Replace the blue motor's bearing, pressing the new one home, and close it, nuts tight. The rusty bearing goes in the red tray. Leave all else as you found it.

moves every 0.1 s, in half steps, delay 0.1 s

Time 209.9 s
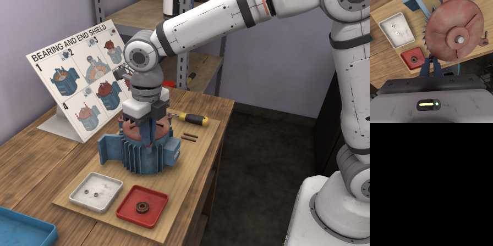C535 R480612392500600500566500575009e563517377

R500500500502622501500
R500500500500622500500
R500500500500622500500
R500500500502622499500
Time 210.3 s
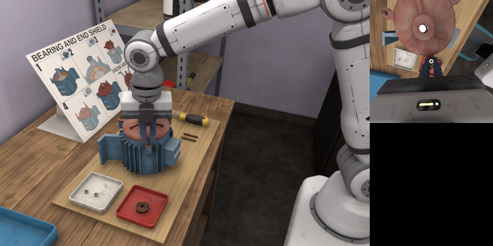C535 R480612392500600500600500497009e563517377

R500500500502622499500
R500500500502622499500
R500500500502622499500
R500500500502616499500
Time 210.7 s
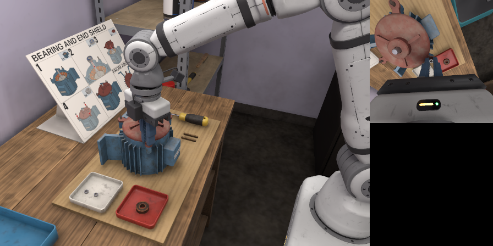C535 R480612392500600500562500421009e563517377

R500500500501588502500
R500500500501554502510
R500500500500524500505
hold
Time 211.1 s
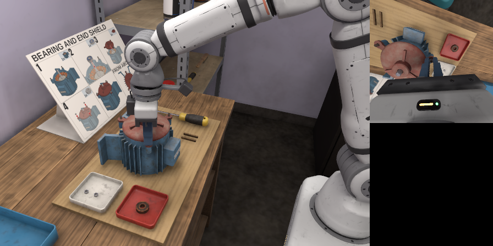C535 R480612392500600500502500400009e563517377

R500500500500502500500
R500498500500496500500
R500498500500470500500
R500500500500440500500
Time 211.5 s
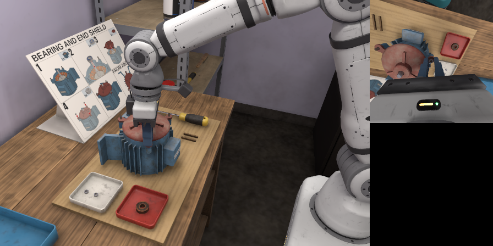C535 R480612392500600500500500400014e563517377

R502500499500410500500
R500500500500390500500
R500500500498380501500
R500500500498378501500
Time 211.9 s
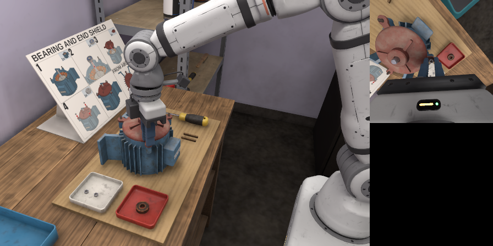C535 R480612392500600500555500417014e563517377

R500500500498378501500
R500498500498378501500
R500498500500378500500
R500500500500378500500
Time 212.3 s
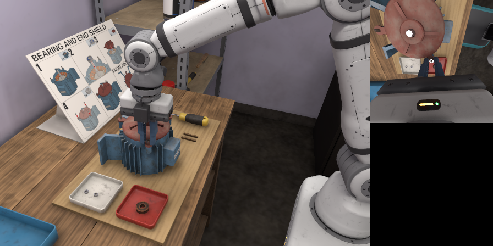C535 R480612392500600500599500490014e563517377

R502500499498378501500
R500500500498378501500
R500500500500378500500
R500500500500378500500
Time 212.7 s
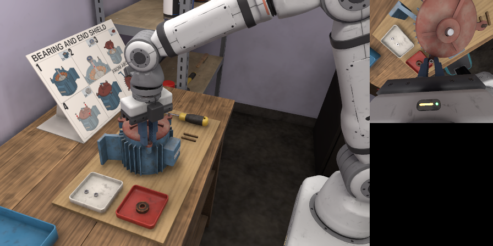C535 R480612392500600500571500570014e563517377

R500500500500378500500
R500498500498378501500
R500498500498378501500
R500500500500378500500
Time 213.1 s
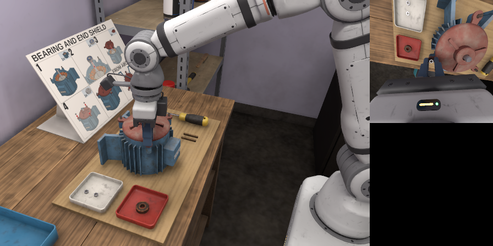C535 R480612392500600500491500600014e563517377

R500500500500378500500
R500500500500378500500
R500500500500378500500
R502500499500378500500
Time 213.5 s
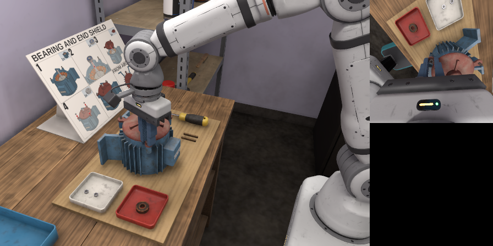C535 R479612392500600500418500557014e563517377

R502500499498378501500
R500498500498384501500
R500498500500414500500
R500500500500448500486
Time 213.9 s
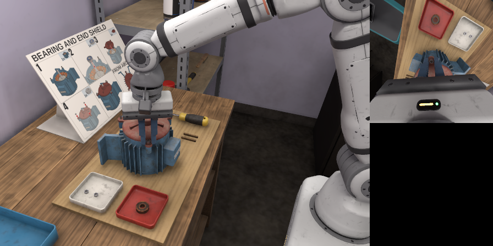C535 R480612392500600500403500474014e563517377

R500500500500476500500
R500500500500490500500
hold
hold
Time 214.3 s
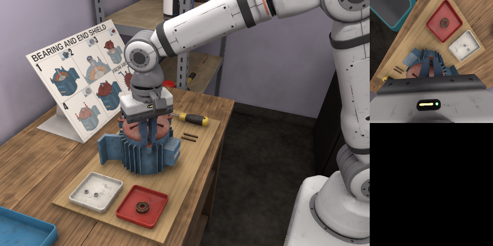C535 R480612392500600500413500451010e563517377

hold
hold
R500500500500530500500
R500500500500562500500
R500500500500592500500
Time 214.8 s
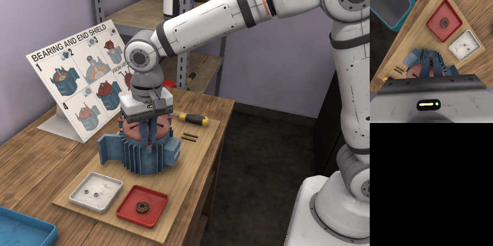C535 R480612392500600500410500457009e563517377

R500500500500610500500
R500500500502620499500
R500500500502622499500
R500500500502622499500
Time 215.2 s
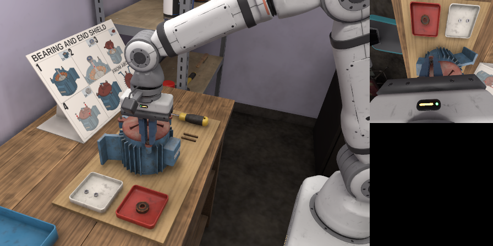C535 R480612392500600500405500530009e563517377

R500500500500622500500
R500500500500622500500
R500500500500622500500
R500500500502622499500
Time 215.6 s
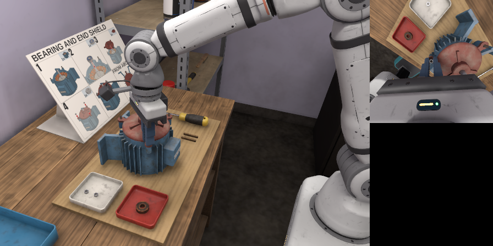C535 R480612392500600500463500593009e563517377

R500500500502622499500
R500500500500622500500
R500500500500622500500
R500500500502622499500
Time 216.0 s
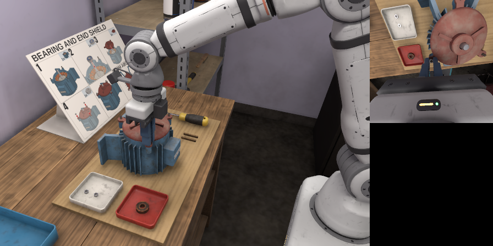C535 R480612392500600500548500588009e563517377

R500500500502622499500
R500500500502622499500
R500500500500622500500
R500500500502622499500
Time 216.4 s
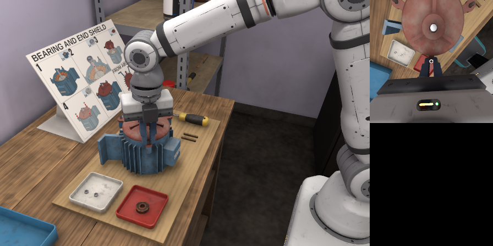C535 R480612392500600500598500519009e563517377

R500500500502622499500
R500500500502622499500
R500500500502622499500
R500500500502622499500
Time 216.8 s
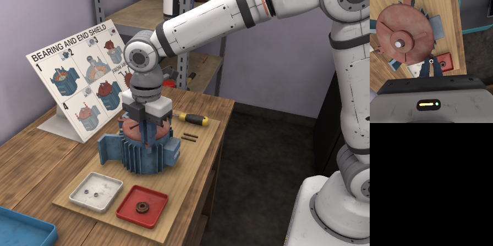C535 R480612392500600500577500437009e563517377

R500500500502616501500
R500500500501588502500
R500500500500554500510
R500500500500524500505
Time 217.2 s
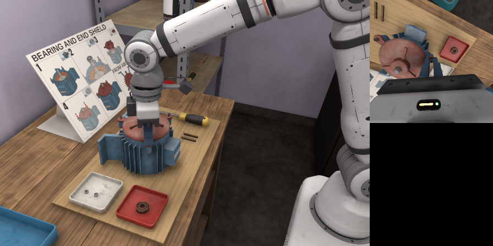C535 R480612392500600500510500400009e563517377

R500500500500508500500
hold
R500498500500496500500
R500500500500470500500
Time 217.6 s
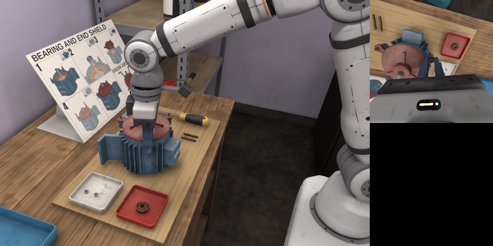C535 R480612392500600500498500400014e563517377

R500500500500440500500
R500500500500410500500
R500498500500390500500
R500498500498380501500
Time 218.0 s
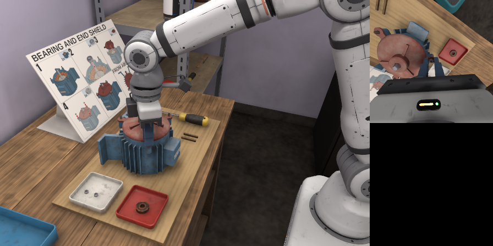C535 R480612392500600500536500407014e563517377

R500500500498378501500
R500500500498378501500
R502500499500378500500
R502498499500378500500
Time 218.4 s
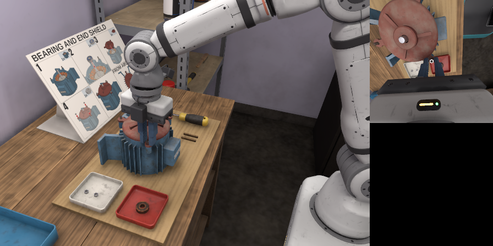C535 R480612392500600500595500468014e563517377

R500500500498378501500
R500500500498378499500
R500500500500378500500
R500500500500378500500
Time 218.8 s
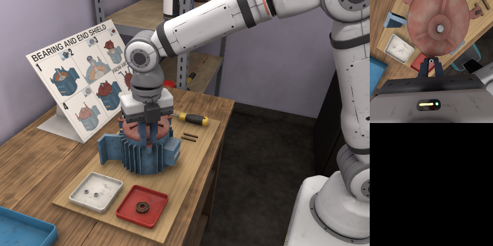C535 R480612392500600500585500553014e563517377

R500498500498378501500
R500500500498378501500
R500500500500378500500
R500500500500378500500
